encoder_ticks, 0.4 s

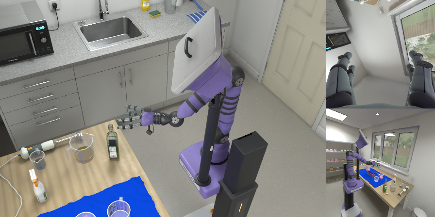R joints -91 -10 -4 137 48 -43 -110, 219 464 1317, 56 83 -7, -78 55 30, 126, tips 18 -74 147, 18 74 147, -18 74 147, -18 -74 147. Torso joints 582. Camera -876 834 2458, 64 -34 -69, -46 -89 2
1017,1929,2001,3607,2594,1556,796,126,18,-74,147,18,74,147,-18,74,147,-18,-74,147,582

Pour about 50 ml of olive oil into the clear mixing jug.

1096,2069,1953,3627,2402,1599,898,126,18,-74,147,18,74,147,-18,74,147,-18,-74,147,582
